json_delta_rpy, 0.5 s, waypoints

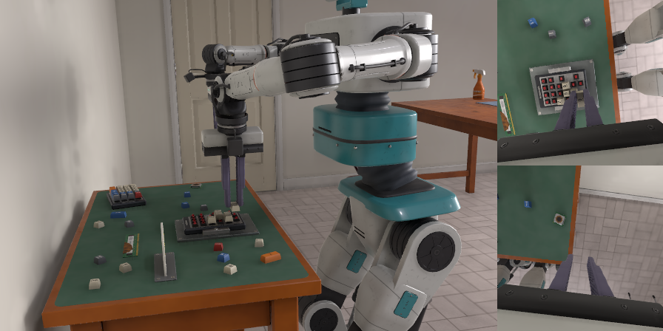R 327 -411 912, 0 0 -100, -9 -100 0, 33. L 387 67 848, -1 -14 -99, -100 5 0, 16. Base. Camera 607 1160 1181, -22 -95 -22, -97 24 -4

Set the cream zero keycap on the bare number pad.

{"right": {"position": {"x": 0.0, "y": -0.1, "z": -0.1}}, "left": {"position": {"x": -4.3, "y": -2.9, "z": -7.2}, "rotation": {"roll": -0.5, "pitch": -0.1, "yaw": -0.7}, "grip": 0.12}, "base": {"forward": 0.1, "left": 0.1, "turn_left": 0.0}}
